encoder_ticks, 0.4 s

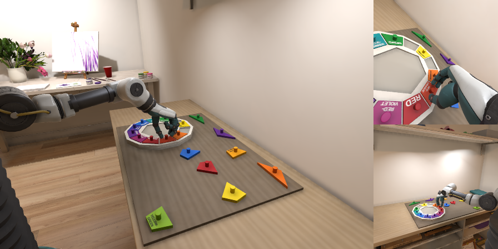R joints 38 -5 57 -14 -55 15, 657 -200 55, 4 -1 -100, 99 -17 4, 23, tips 14 27 125, 24 66 126, 6 65 125, -10 41 65, -21 39 58. Torso joints 357. Base. Camera 250 -825 407, 58 71 -39, 77 -64 -3
2477,1988,2701,1886,1424,2220,23,14,27,125,24,66,126,6,65,125,-10,41,65,-21,39,58,357,0,0,2048

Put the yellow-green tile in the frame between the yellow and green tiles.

2447,2007,2806,1919,1346,2194,22,15,28,125,23,66,126,6,65,125,-10,41,65,-21,39,59,357,0,0,2048
